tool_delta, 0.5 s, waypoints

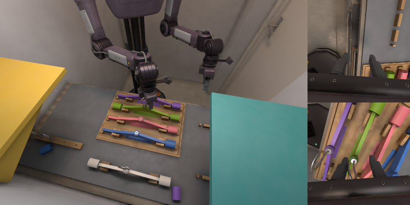R -26 578 371, 0 100 0, 30 0 -95, 48. L 280 593 492, 7 96 -26, -23 -24 -94, 48. Base. Camera 1595, 0 84 54, 100 1 0

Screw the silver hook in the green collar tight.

R478482518500500500461 L499500499500500500500 B500500500
